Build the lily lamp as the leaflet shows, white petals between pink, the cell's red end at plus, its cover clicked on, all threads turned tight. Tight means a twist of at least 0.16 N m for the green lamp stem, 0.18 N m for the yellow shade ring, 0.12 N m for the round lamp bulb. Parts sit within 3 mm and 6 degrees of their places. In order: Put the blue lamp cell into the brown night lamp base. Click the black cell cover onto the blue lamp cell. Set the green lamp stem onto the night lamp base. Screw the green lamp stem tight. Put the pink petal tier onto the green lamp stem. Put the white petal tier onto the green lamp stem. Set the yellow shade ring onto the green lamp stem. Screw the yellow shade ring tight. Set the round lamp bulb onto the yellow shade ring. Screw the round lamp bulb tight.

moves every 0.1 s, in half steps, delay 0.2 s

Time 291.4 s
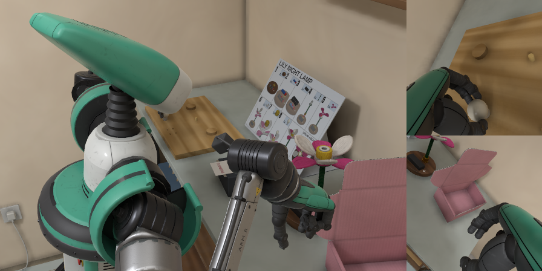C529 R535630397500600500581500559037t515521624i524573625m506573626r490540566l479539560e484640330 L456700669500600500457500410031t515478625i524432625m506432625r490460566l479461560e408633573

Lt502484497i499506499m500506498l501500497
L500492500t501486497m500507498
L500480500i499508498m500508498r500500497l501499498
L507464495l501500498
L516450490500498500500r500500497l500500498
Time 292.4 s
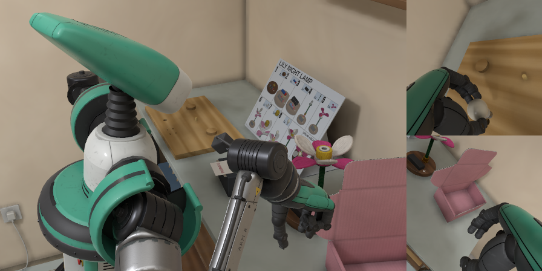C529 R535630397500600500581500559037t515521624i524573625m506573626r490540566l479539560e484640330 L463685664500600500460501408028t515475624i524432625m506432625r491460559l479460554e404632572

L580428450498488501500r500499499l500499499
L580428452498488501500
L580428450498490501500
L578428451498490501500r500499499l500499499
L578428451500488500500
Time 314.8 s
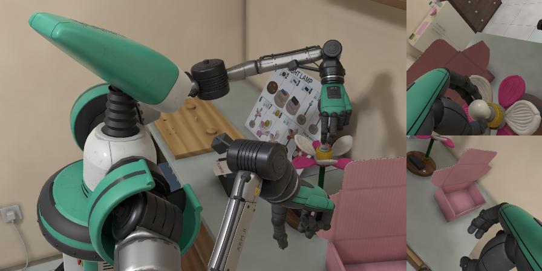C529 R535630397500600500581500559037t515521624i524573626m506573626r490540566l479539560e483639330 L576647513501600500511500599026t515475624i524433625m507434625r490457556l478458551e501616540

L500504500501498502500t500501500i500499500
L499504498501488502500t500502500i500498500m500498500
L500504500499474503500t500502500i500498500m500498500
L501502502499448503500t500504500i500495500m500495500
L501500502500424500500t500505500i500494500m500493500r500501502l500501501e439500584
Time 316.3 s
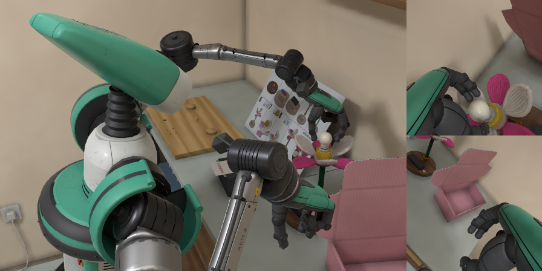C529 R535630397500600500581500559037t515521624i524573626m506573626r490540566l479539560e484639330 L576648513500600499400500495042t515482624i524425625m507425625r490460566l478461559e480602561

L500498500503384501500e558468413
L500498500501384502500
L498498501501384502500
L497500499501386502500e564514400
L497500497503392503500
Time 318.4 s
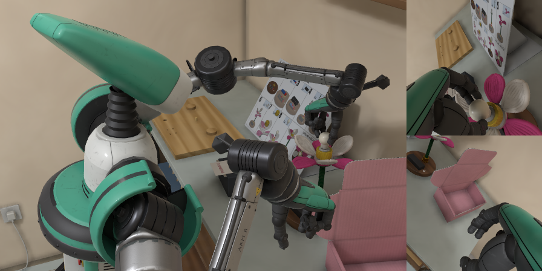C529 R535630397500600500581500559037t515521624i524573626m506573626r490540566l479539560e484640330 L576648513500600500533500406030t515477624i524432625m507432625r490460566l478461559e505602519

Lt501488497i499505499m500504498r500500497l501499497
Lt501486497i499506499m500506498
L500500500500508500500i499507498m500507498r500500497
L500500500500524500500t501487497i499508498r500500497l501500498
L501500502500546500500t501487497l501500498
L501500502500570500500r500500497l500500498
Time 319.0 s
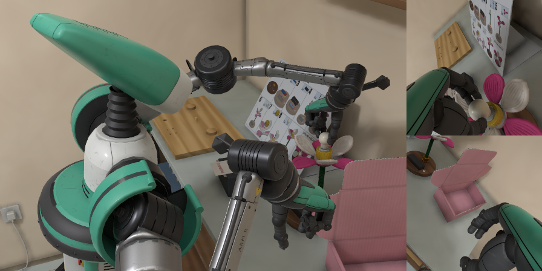C529 R535630397500600500581500559037t515521624i524573626m506573626r490540566l479539560e484640330 L576648513500600500530500405026t515474624i524433625m506433625r490460562l479460556e505601520

L503500501500590500500r500500497l500500498
L503500501500600500500e452474583
L503500501499604498500r500499497l500499498
L504502501499606498500e443492584
L504502501498606501500
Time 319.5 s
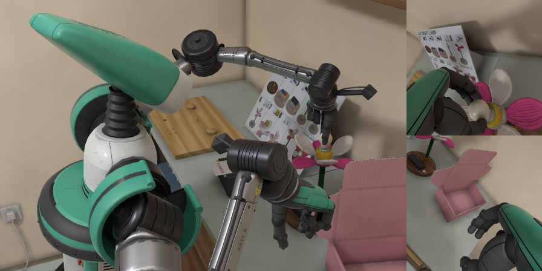C529 R535630397500600500581500559037t515521624i524573626m506573626r490540566l479539560e484640330 L576648513500600501462501407026t515475624i524433625m507433625r490460559l479460553e497596535

L503502501500606500500r499499499l500499499
L503502501499606498500e449530572
L504502501499606498500
L504504501498606501500i499506499r500498499
L504504501498606501500
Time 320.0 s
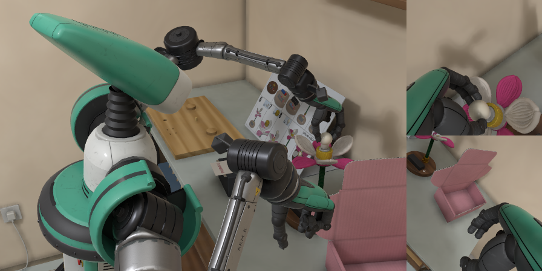C529 R535630397500600500581500559037t515521624i524573626m506573626r490540566l479539560e484640330 L576648513500600501403500474026t515475624i524434625m507434625r490458556l478459551e484598555

L504504501498606501500
L503506501497606499500e518552504
L502506499498606501500
L502508499498606501500t499485496
L501508497499606503500e565532445
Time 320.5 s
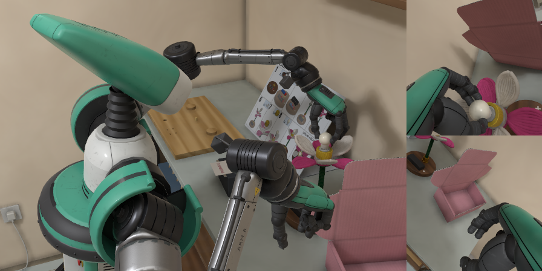C529 R535630397500600500581500559037t515521624i524573625m506573626r490540566l479539560e484640330 L576648513501600501421500561026t516475624i523434625m507434625r490457556l478458551e481610562

L501508497499602503500e572516423
L499510496499592503500e571506415
L499510496499574503500
L499510496499552503500
hold
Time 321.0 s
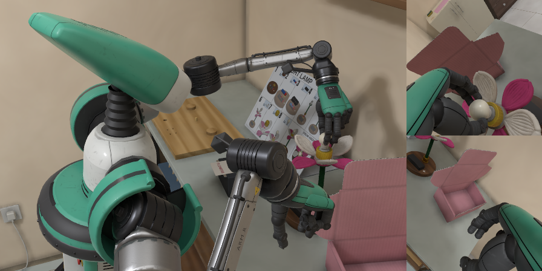C529 R534630397500600500581500559037t515521624i524573626m506573626r490540566l479539560e483639330 L576648513502600500494500600026t516475624i523433625m507434625r490457556l478458551e496616549

hold
L499508498501502504500
hold
hold
L499506498t499488497i500505498m499504499
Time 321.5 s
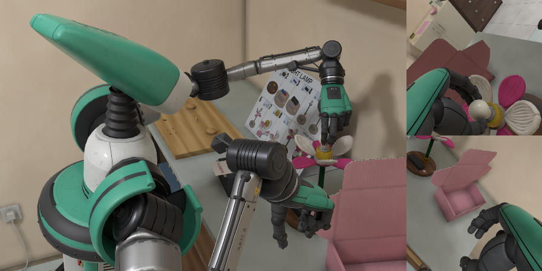C529 R534630397500600500581500559037t515521624i524573626m506573626r490540566l479539560e484640330 L576647513501600500511500599026t515475624i523433625m507434625r490457556l478458551e501616540

L499504498t500495499i500502499m500502499
Lt500501500i500499500m500499500
L501504497499498503500t500501500
L499504498499488503500t500502500i500498500m500498500
L498502501499474503500t500502500i500498500m500497500
L499500503501448502500t500504500i500495500m500495500
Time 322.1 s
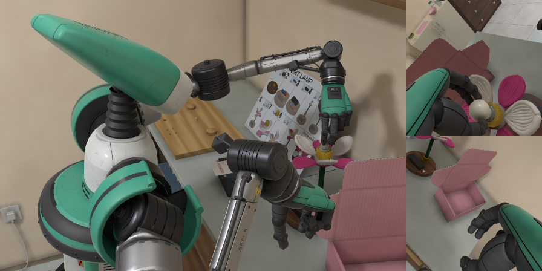C529 R535630397500600500581500559037t515521624i524573626m506573626r490540566l479539560e484640330 L576648513501600500510500600030t515477624i524432625m506433625r490457556l478458551e501616541

L501498502500424500500t500505500i500494500m500494500r500501502l500501504e440496581
L501498502500404500500t500504500r500502506l500501503
L498496501499392498500t500501500i500497500m500497501r500502504l501502506
L498498501497388499500m500498501r500502506l501501504e433468556
L499496498497390499500r500501505l500500503
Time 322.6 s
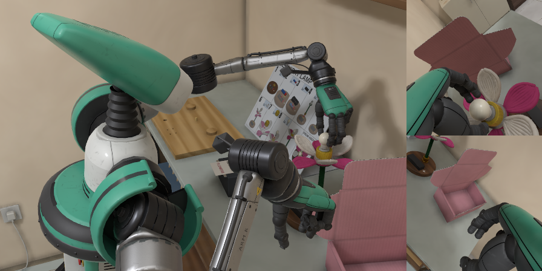C529 R535630397500600500581500559037t515521624i524573626m506573626r490540566l479539560e483639330 L576648513500600501453499589042t515483624i524426625m506426625r490458559l478460554e487615559

L502498499498392501500r500501505l500500502
L501498497500392500500r500500502e484440491
L499498498500390500500r500500501
L499496498502388499500l501500501e520438455
L500500500500386500500
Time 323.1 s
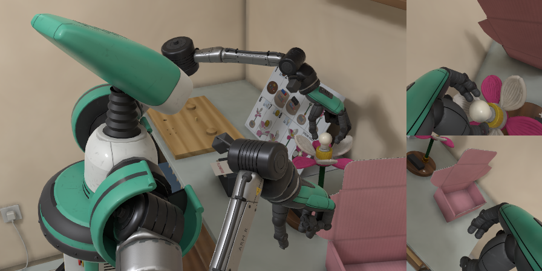C529 R535630397500600500581500559037t515521624i524573626m506573626r490540566l479539560e483639330 L576648513499600500401499514042t515482624i524425625m506425625r490460566l478461559e480602561

L502500499502384499500
L500500500503384501500e559472415
L500498500503384503500
L498498501501384502500e564496400
L497500499501386502500
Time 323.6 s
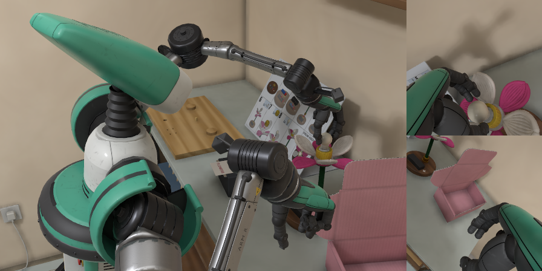C529 R535630397500600500581500559037t515521624i524573626m506573626r490540566l479539560e484639330 L576648513501600499426500432042t515482624i524425625m506425625r490460566l479461559e488594548

L497500499501392502500
L497500497501402504500
L497500497501426504500
L495500498501452502500
L496500499500476500500
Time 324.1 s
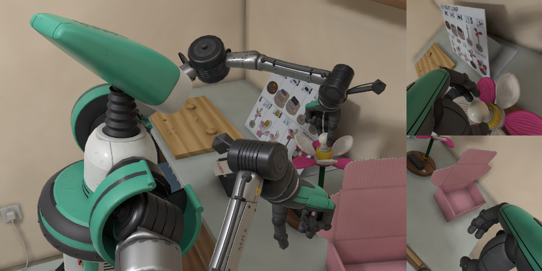C529 R535630397500600500581500559037t515521624i524573625m506573626r490540566l479539560e484639330 L576648513501600500511500401042t515482624i524425625m506425625r490460566l479461559e502598526

hold
hold
hold
Lt500498500i500501500m500502500
Lt500495500i500504500m500505500
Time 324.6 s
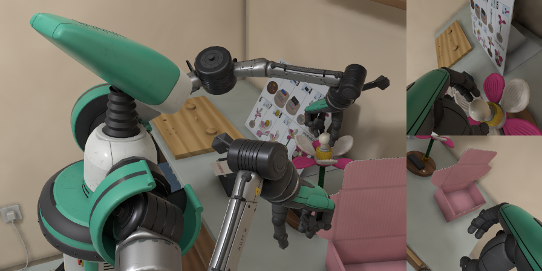C529 R535630397500600500581500559037t515521624i524573626m506573626r490540566l479539560e484639330 L576648513500600500533500406042t515482624i524425625m506425625r490460566l479461559e505602520

Lm500505500
Lt500496500i500504500m500505500
Lt500496500i500504500m500505500
Lt500496500i500504500
Lt500496500i500504500m500501500
Lt500498499i500501500m500502499
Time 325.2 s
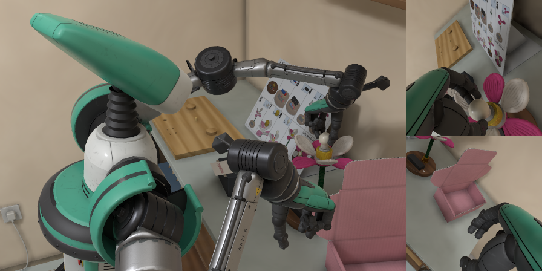C529 R535630397500600500581500559037t515521624i524573626m506573626r490540566l479539560e484640330 L576648513500600500533500406031t515477624i524430625m506431626r490460566l479461559e505602520

Lt500493498i499502499m500505498r500500498l500500498
Lt501491498i499503499m500506498r500500497
Ll501500497
L500500500500514500500t501491498i500504499r500500497
L501500502500534500500t501491498i500505499m500506498r500500497l501500498
L503500501500560500500l500500498
L503500501500580500500t500490498i499505499r500500497l500500498
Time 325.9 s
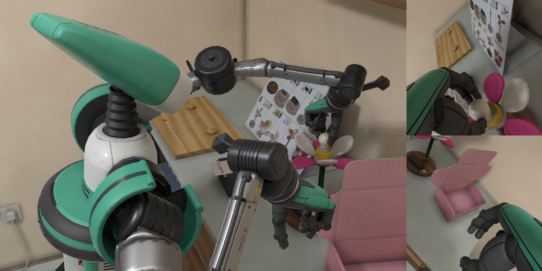C529 R535630397500600500581500559037t515521624i524573626m506573626r490540566l479539560e484640330 L576648513500600500530500405027t515474624i524431625m507433625r490460563l479460556e505602520

L503500501500596500500t500489498m500506498l500500498e453468581
L503500501500604500500t501488497i499505499m499507498r500499497l500499498
L503500501500606500500t502486497i499506499l500499498e442486587
L503500501497606499500m500507498l500499498
L503502503497606499500r500499498e443514582
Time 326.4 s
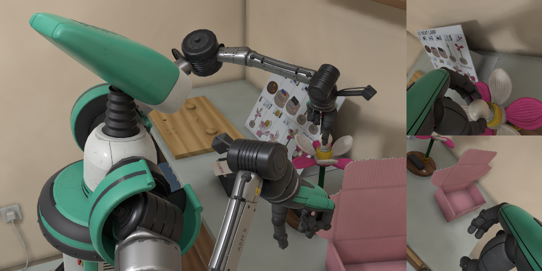C529 R535630397500600500581500559037t515521624i524573626m506573626r490540566l479539560e483639330 L576648513500600501462500407027t515475624i523433625m506433625r490460559l479460553e495595538

L503502503499606498500
L503502501500606500500
L503504501500606500500i500504499r499498499l500499499e466544553
L504504501498606501500
L504504501497606499500
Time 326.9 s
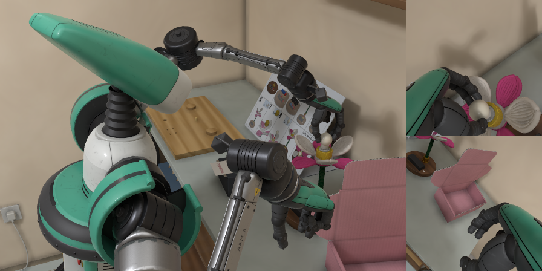C529 R535630397500600500581500559037t515521624i524573626m506573626r490540566l479539560e483640330 L576648513500600501403500474026t516475624i523433625m506434625r490459556l478459551e483599557

L505504502497606499500
L503506501498606501500e527548492
L502508499498606501500t498486496
L502508499498606501500
L501508497499604503500
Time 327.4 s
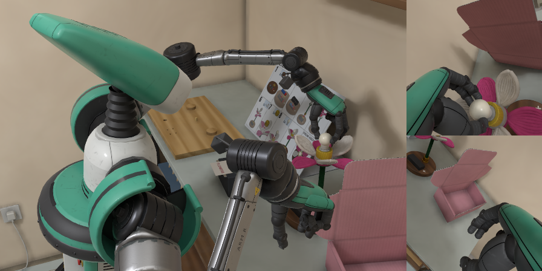C529 R535630397500600500581500559037t515521624i524573626m506573626r490540566l479539560e483639330 L576648513500600501421500561026t517475624i524433625m506434625r490457556l478458551e482612562

L501508497499598503500
L501510496499582503500
L499508496499564503500
L499508496501538504500
L499508498501516504500
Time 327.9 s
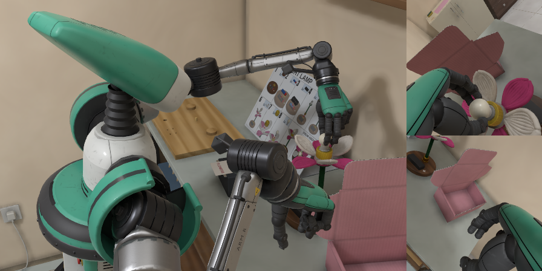C529 R535630397500600500581500559037t515521624i524573626m506573626r490540566l479539560e483639330 L576648513502600500493500600026t517474624i524432625m506434625r490457556l478458551e497617547

hold
hold
L499506498t498489498m500505499
L500504500t499495499i500502499m500502499
Lt500501500i500499500m500499500
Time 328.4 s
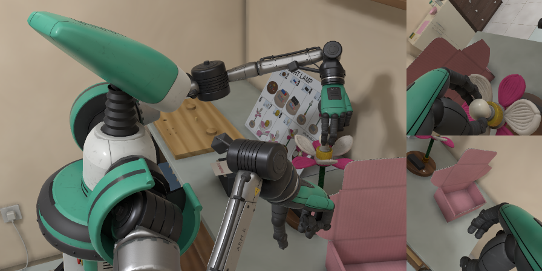C529 R535630397500600500581500559037t515521624i524573626m506573626r490540566l479539560e483639330 L576648513501600500510500599026t516474624i524432625m506434625r490457556l478458551e502616540

L499504498m500499500
L499504498499490503500t500502500i500498500m500498500
L497502499499476503500t500502500i500498500m500498500e480500539
L498500501501450502500t500504500i500495500m500495500
L499500503501428502500t500506500i500495500m500493500r500501502l500501501
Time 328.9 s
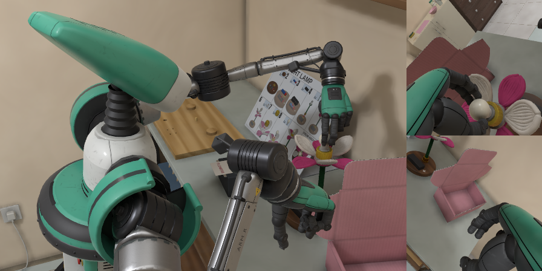C529 R535630397500600500581500559037t515521624i524573626m506573626r490540566l479539560e483639330 L576648513501600500508500600030t516477624i524431625m506432625r490457556l478458551e501617540

L501496502500408500500t499505500r500502506l501502505
L500496500497396499500t499502500i499498500r500502505l501503505e427480573
L499496498497392499500r500503505l501502506
L499496498497392499500r500502503
L499498498500392500500r500501503l500499503e462448514
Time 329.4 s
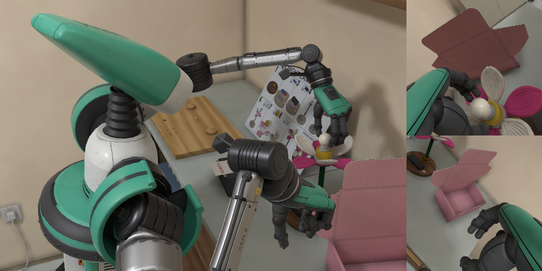C529 R535630397500600500581500559037t515521624i524573626m506573626r490540566l479539560e484640330 L576649513500600501448499585043t515483624i524425625m506425625r490459560l479460554e488615558

L500496500499394498500l500500502
L500498500499400498500e495440481
L502498499500412500500r500499501
L502498499500434500500r500499501
L500498500502458499500r500499501
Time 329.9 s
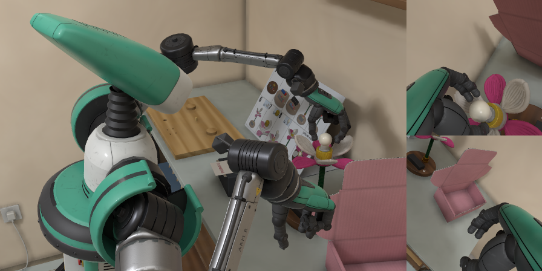C529 R535630397500600500581500559037t515521624i524573626m506573626r490540566l479539560e484640330 L576649513500600500401500511042t515482624i523425625m506425625r490461564l478461559e479603561

L500500500503480501500r500500501
L500498500r500500501
hold
L500498500500500500500
hold
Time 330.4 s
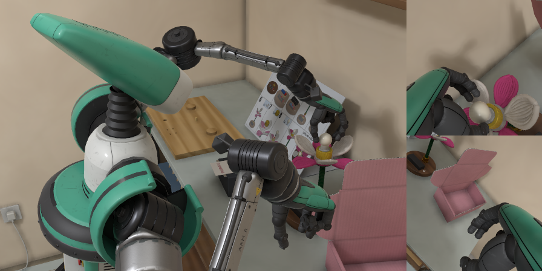C529 R535630397500600500581500559037t515521624i524573626m506573626r490540566l479539560e484640330 L576648513500600500403500477042t515482624i523425625m506425625r490460566l478461559e482598557

L498500501t500495500i500504500m500505500
L496502499
L495502498m500505500
Lt500496500i500504500m500505500
Li500504500m500505500
Lt500496500m500505500
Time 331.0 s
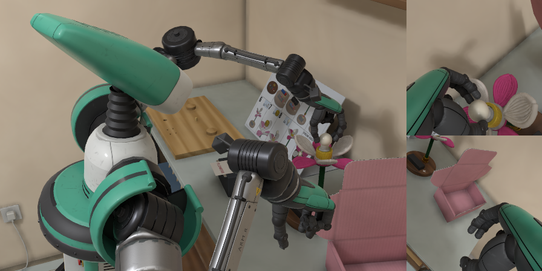C529 R535630397500600500581500559037t515521624i524573626m506573626r490540566l479539560e484640330 L576649513500600500403500477033t515478624i523429625m506430625r490460566l478461559e482598557

Lt500501500i500504500m500499500
Li500504500m500499499
Li500501500
Lt501483496i499506498m500509497r500500499l501499499
Lt503470491i498512496m499515495r500500497l501500497
Lt502478494i499509497m499511497
L500500500500504500500t502477493i499510497m499511496r500500497l501500497
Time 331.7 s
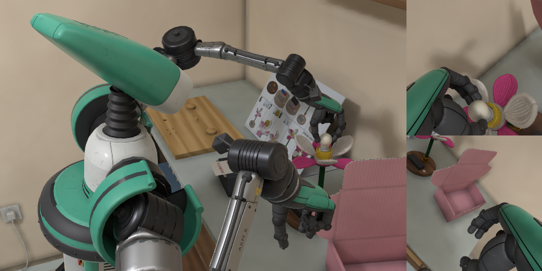C529 R535630397500600500581500559037t515521624i524573626m506573626r490540566l479539560e484640330 L576649513500600500403500477027t515475624i523434625m507433624r490460566l479461559e482598557

L500502500500510500500t503473491i499513496m500513495r500500497l501500497
L501504502500518500500t503471490m500515495
L501506502500524500500t503469489i498514496m500515494r500500497l500500498
L500508500500534500500t503466486i498516495m499517493r500499497l500500498
L500510500500546500500t504462483i497518493m499519491l500499498e490522519
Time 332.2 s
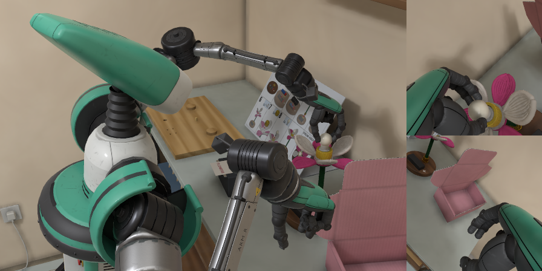C529 R535630397500600500581500559037t515521624i524573626m506573626r490540566l479539560e484640330 L576648513500600500401500485025t516474624i524434625m506434625r490460561l479461554e481599558

L501512502500556500500t504460482i497519493m499520491r500499498e490524519
L501514502500560500500r500499498l500499499
L501516502498554501500l500499499
L503516501498544501500
L503516501501528502500r499499499l500499499
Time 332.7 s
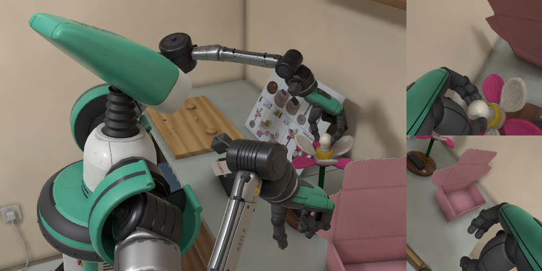C529 R534630397500600500581500559037t515521624i524573625m506573626r490540566l479539560e484640330 L575648513501600500404501527024t516473624i523434625m506434625r490459557l479460552e479604562

L503516501501514502500
hold
Lt503461482r500498499
hold
L501516502501502502500
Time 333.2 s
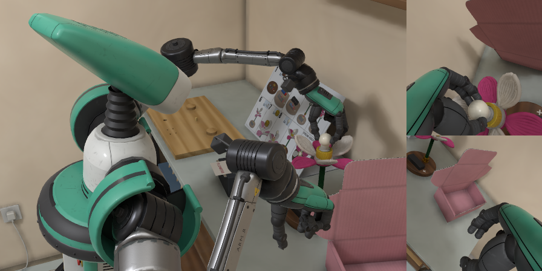C529 R534630397500600500581500559037t515521624i524573625m506573626r490540566l479539560e484640330 L576648513501600500410501543024t516474624i523434625m506434625r490457556l478459551e480608563

L501516502501518502500
L501516502501536502500
L503516501501556502500
L502518499501568502500e531534485
L500518500500568500500t500461482e533526480
L500518500500560500500
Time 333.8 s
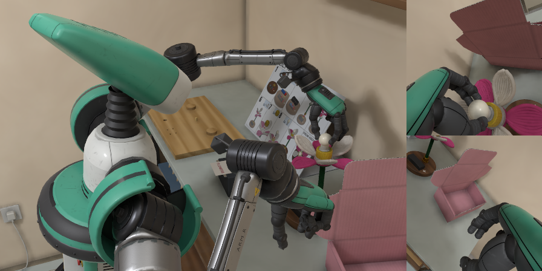C529 R534630397500600500581500559037t515521624i524573626m506573626r490540566l479539560e484640330 L576648513501600500425500566024t518473624i522434625m506435624r490457556l478459551e482611563

L499518498501548502500
L499518498499538503500
L499518498499522503500t496461483m500518492
L499518498501510502500
Lt494462482i499520493
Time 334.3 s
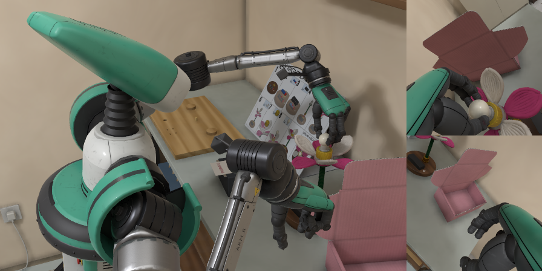C529 R535630397500600500581500559037t515521624i524573626m506573626r490540566l479539560e483639330 L576648513501600499458501591023t521473624i522434625m505436624r490457556l478459551e489615557

hold
Lt493462482
Lt496480493i498510497m501509496
L499514498501498502500t500501500i499500500m500501500
L499512498501496502500i499499500m500499500
L498508501501494502500t500501500i499498500m500498500
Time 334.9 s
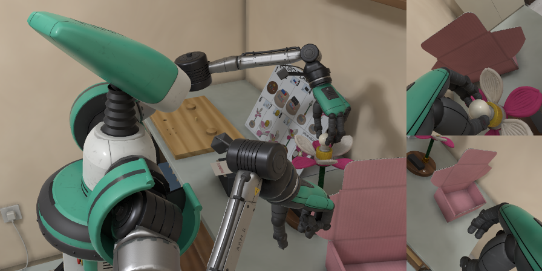C529 R535630397500600500581500559037t515521624i524573626m506573626r490540566l479539560e483639330 L576648513501600500459501591023t521473624i524434625m505436624r490457556l478459551e489616557

L498506501t499500500i499497500m500498500
L500502500t500501500i500497500m500498500
Lt498508500i500490500m500491501r500502504l500500502
L500500500t495514500i501486501m501483501r500501503l500501503
L500490500t495513500i501488500m501484500r500502507l501502506
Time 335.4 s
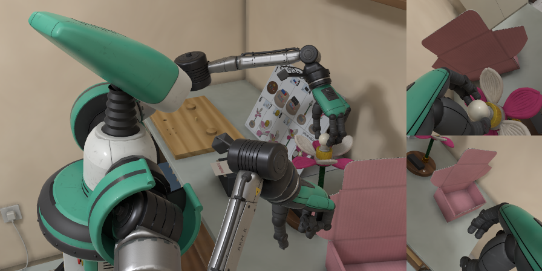C529 R535630397500600500581500559037t515521624i524573626m506573626r490540566l479539560e483639330 L576649512500600500456500590030t521477624i523431625m505433624r490457556l478459551e489616557

L498476501t496507500i501494500m501491500r500501504l500501504
L498456501500498500500t498501500m501498500r500500504
L496440499r500500502l500500502
L482434502500490500500r500500502e482468509
L456442507500478500500r500500502e453466536
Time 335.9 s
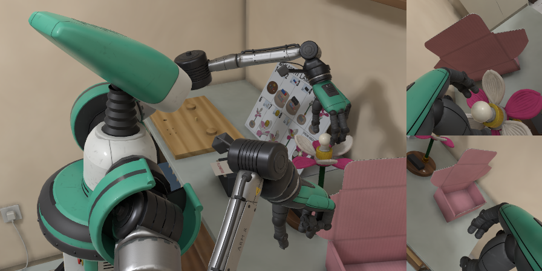C529 R535630397500600500581500559037t515521624i524573626m506573626r490540566l479539560e483639330 L575645513500600500456500590059t515490624i524417625m506416625r490459563l478460556e489614557

L431456514500466500500r500500502l501500501
L419464517498462501500r500501501l501500501
L414472516498460501500r500501501
L414476514498460501500l500501501
L417478513500462500500
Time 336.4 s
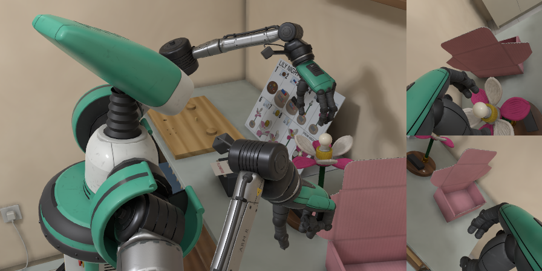C529 R535630397500600500581500559037t515521624i524573626m506573626r490540566l479539560e484640330 L564632515500600501438500579057t515489624i524417625m506417625r490459565l479460558e476607565

L426480512500464500500l500500501e422488526
L440484511499470503500e440492517
L458488507499480503500
L476494504499490503500
L490496502501496502500
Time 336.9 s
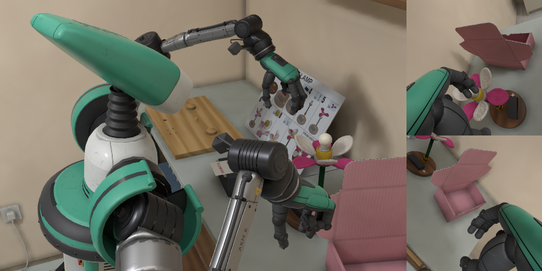C529 R535630397500600500581500559037t515521624i524573626m506573626r490540566l479539560e484639330 L544627519501600500417501555057t515489624i524417625m506417625r490460566l479461560e456606574

L498500501
hold
L500500500500500500500
hold
hold
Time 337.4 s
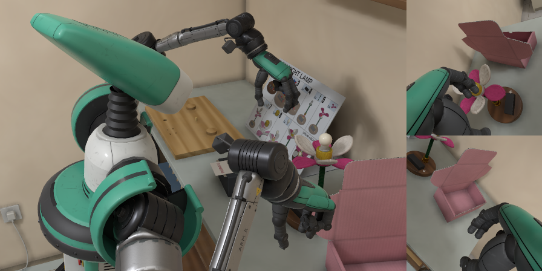C529 R535630397500600500581500559037t515521624i524573626m506573626r490540566l479539560e484640330 L541627519500600500414500551057t515489624i524417625m506417625r490460566l479461560e454606575

hold
hold
hold
hold
hold
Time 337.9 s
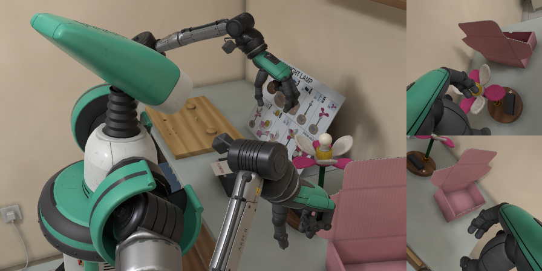C529 R535630397500600500581500559037t515521624i524573626m506573626r490540566l479539560e484640330 L541627519500600500414500551057t515489624i524417625m506417625r490460566l479461560e454606575

hold
hold
hold
hold
hold
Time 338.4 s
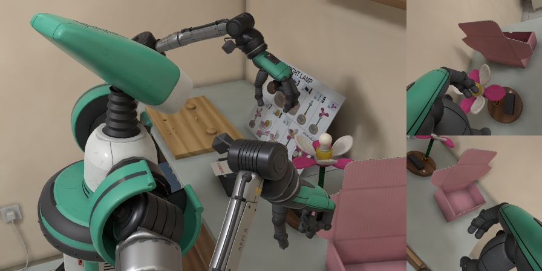C529 R535630397500600500581500559037t515521624i524573626m506573626r490540566l479539560e484640330 L541627519500600500414500551057t515489624i524417625m506417625r490460566l479461560e454606575

done
